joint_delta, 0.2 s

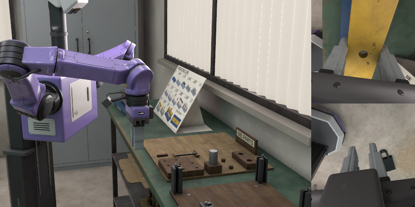R joints 165 51 19 110 -26 -94 26, 450 -327 988, 0 -1 -100, 50 -87 0, 22. L joints 96 127 102 74 33 133 17, 82 777 931, 0 0 -100, 86 51 0, 50. Torso joints 656. Base. Camera 767 -1416 1404, -23 94 -25, 97 23 0

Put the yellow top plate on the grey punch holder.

R501505497500497500498500 L497502505500498500497490 B500500500
